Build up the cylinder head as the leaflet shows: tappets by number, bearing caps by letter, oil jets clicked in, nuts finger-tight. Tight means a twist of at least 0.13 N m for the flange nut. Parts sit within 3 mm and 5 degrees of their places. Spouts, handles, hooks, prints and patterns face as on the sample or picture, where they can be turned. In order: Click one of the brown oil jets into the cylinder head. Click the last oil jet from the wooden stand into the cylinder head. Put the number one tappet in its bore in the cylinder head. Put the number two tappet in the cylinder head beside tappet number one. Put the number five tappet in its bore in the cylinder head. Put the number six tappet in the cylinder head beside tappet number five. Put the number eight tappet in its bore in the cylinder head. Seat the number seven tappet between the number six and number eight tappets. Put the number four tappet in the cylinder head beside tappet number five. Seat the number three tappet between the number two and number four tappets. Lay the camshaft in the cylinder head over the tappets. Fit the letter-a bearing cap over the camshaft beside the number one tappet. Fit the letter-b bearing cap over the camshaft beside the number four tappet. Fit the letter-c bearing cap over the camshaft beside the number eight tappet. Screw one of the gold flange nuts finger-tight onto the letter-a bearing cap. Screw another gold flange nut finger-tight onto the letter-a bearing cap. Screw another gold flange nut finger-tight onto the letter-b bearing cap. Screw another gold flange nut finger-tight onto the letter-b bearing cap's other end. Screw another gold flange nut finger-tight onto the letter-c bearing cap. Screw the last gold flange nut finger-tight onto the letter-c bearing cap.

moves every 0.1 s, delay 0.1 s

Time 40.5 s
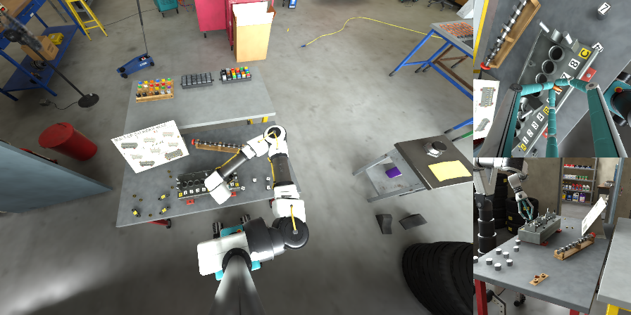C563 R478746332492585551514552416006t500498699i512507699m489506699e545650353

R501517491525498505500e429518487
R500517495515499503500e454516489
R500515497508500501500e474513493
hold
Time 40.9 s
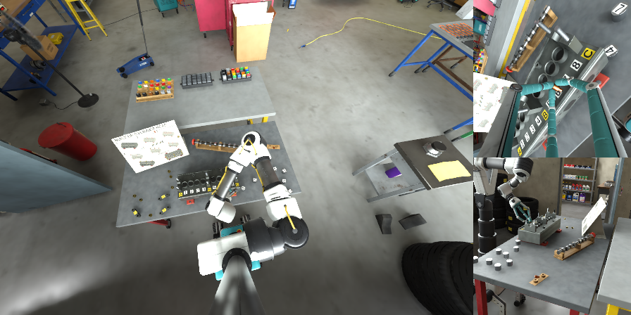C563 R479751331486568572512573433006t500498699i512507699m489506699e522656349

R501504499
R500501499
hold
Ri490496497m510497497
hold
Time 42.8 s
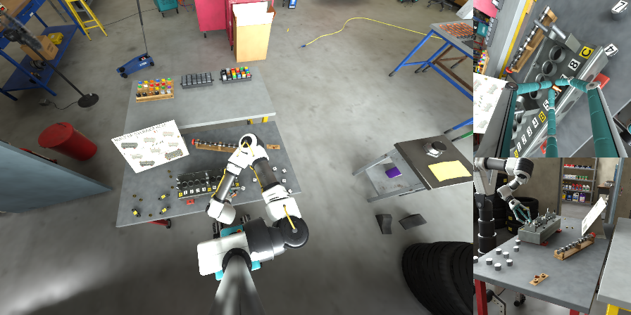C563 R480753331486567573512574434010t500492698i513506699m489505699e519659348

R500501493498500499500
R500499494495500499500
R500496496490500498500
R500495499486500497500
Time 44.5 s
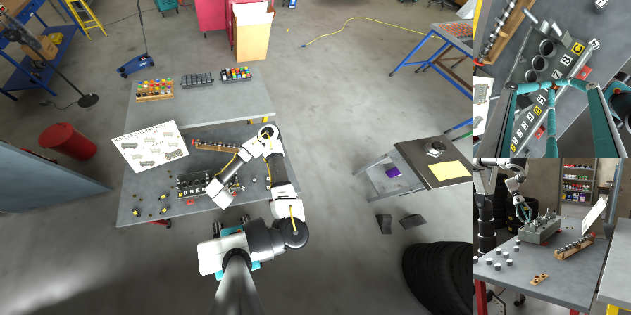C563 R480753328491588547517548414010t500492698i513506699m489504698e539648352

hold
Rt500496501
Rt500495501
hold
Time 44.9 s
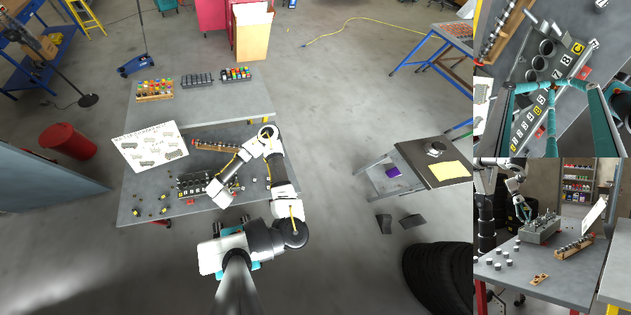C563 R480753328491588547517548414012t500489697i513506699m489504698e539648352

hold
hold
hold
R499499499497501499500
R499499500493501499500
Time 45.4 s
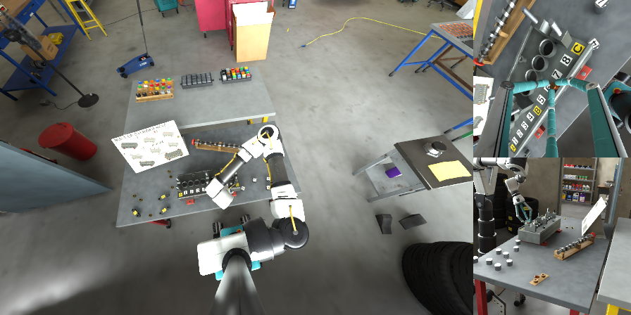C563 R480753328491588547517548414015t500485698i513506699m489504698e539648352

R499498501488500498500
R499498502483500497500
R499498503480500496500
R499498503478500496500
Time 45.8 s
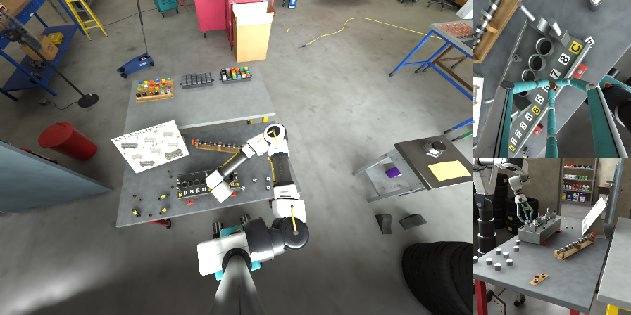C563 R480753327494594534517534408014t500485698i512506699m489504698e546647353

R498498503478500496500
R498499503478500497500e527506499
R498499502482500497500
R498500501486500498500
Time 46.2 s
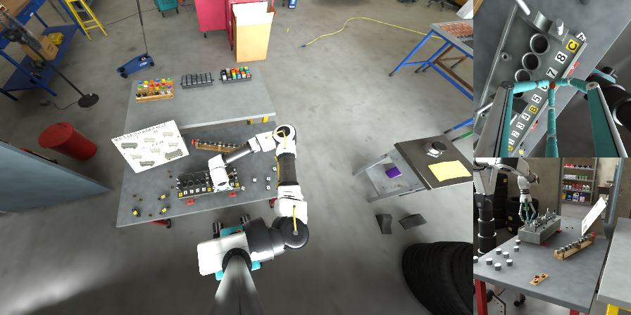C563 R480753327499600510518510402014t500485698i512506698m489504698e556648352

hold
R499499499496500500500
hold
R500499499
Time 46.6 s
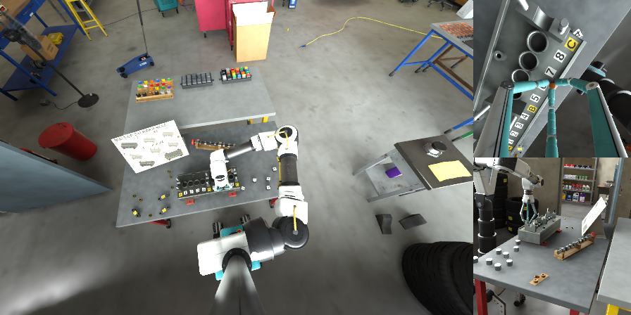C563 R480753327500600500518500402014t500485698i512506698m489504698e559650352

hold
hold
hold
Rt500497502i501501501m499502501
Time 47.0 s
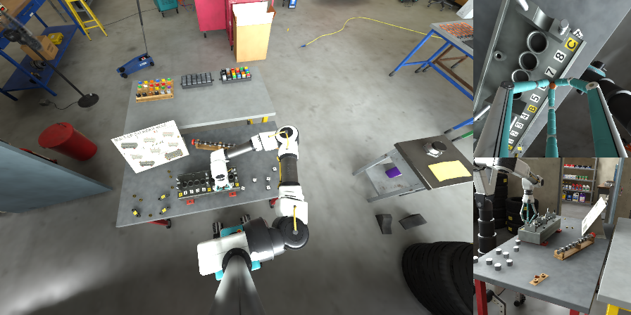C563 R480754327500600500518500402014t500485698i512506698m489504698e559650352

Rt500501500i496498499m505499499
Rt500504499i493497498m507498498
R499499498t500501501i501501501m497503501
Ri502503501m496504501
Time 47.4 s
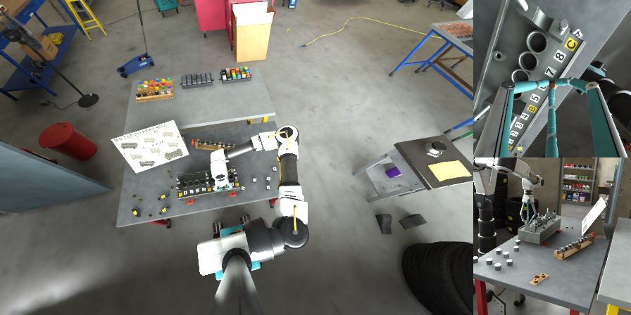C563 R480754327500600500518500402012t500487698i512506699m490504698e559650352

R499499497m496505501
R500499497m498502500
R500499497m500500501
Ri500499500m501499500
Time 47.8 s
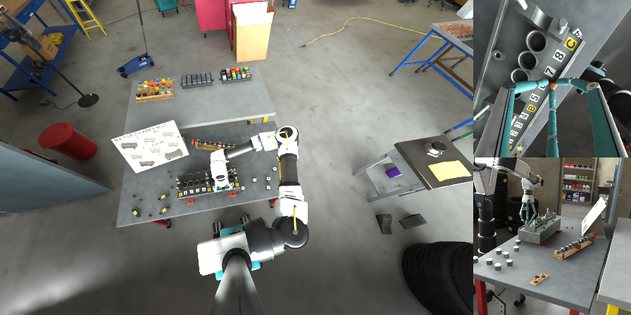C563 R480753326500600500518500402020t500484700i514508700m486509699e559650352

hold
hold
Rt500506500i495498500m505497500
hold
Rt500506500i495498500
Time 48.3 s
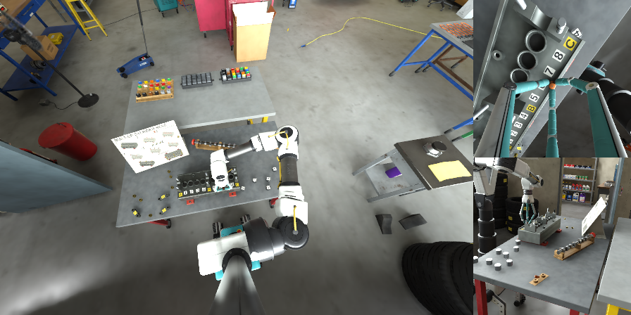C563 R480753326500600500518500402014t500487700i512507700m489507700e559650352

Rt500503499i497498499m503498499
R499500498t500507497i492495497m508495497
Rt500511495i487492494m513492494
R499499498t500512495i486491493m515491493
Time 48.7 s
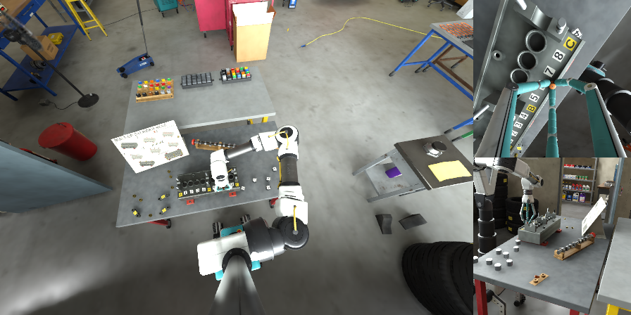C563 R480753326500600500518500402011t500489700i511506700m490506700e559650352

R499497499i486492494
R499491499
R499483499
R499473503
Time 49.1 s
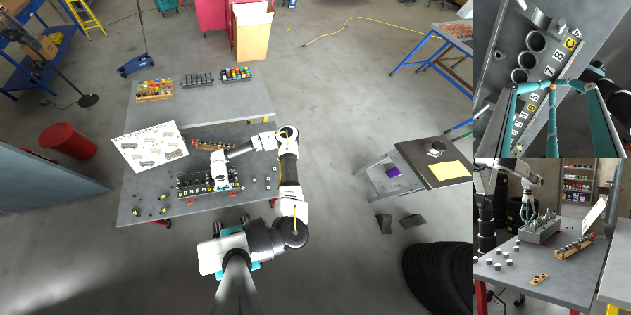C563 R480752326500600500518500402010t500490699i510506699m490506699e559649352

R497464509
R495461521
R492464534
R490475549e507490498
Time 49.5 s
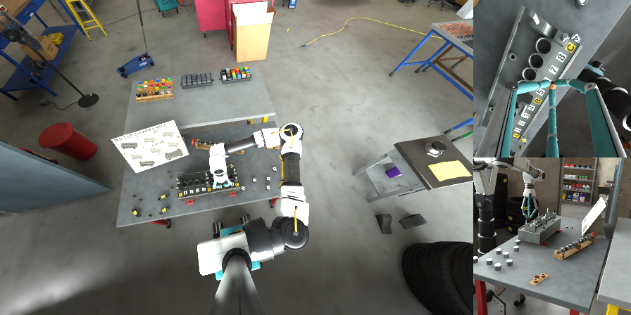C563 R479741330500600500518500402010t500490699i510506699m490506699e561644351

R488487559e500496499
R488502559
R489515552
R492523537
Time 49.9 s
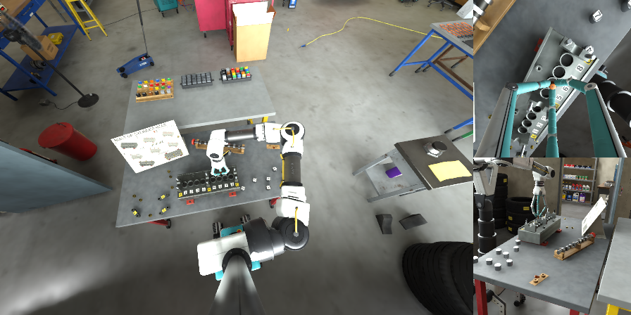C563 R476737349500600499518499402010t500490699i510506699m490506699e562641351

R495528524
R497525511
R498520504
R499511500
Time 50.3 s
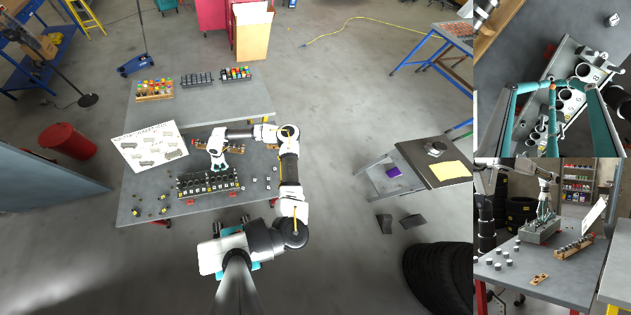C563 R474746357500600499518499402010t500490699i510506699m490506699e559647351

hold
hold
hold
hold
hold
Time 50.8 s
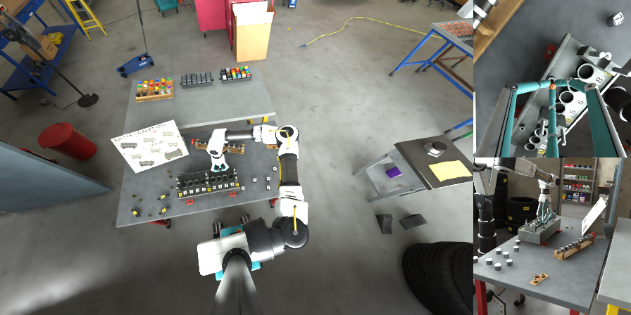C563 R474748357500600500518500402010t500490699i510506699m490506699e559649352

hold
R499500500
R500501500t500510497
R500503500
R500504500
R499505500
R499506499
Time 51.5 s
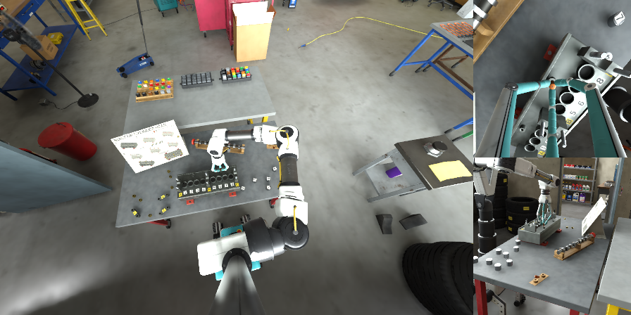C563 R474749357500600500518500402010t500489699i510506699m490506699e559649352

R499505499
R500504499
hold
hold
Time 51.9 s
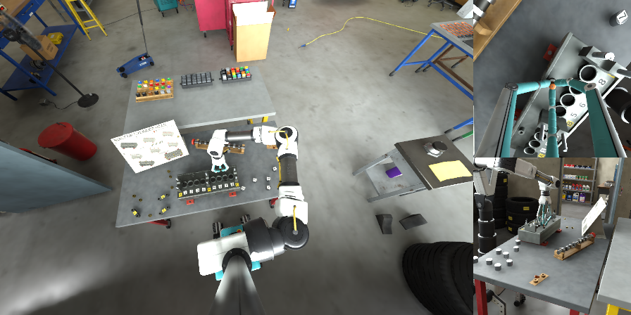C563 R474751357500600500518500402010t500489699i510506699m490506699e558650352

R499500499
hold
hold
Rt500519492i475486488m526485487
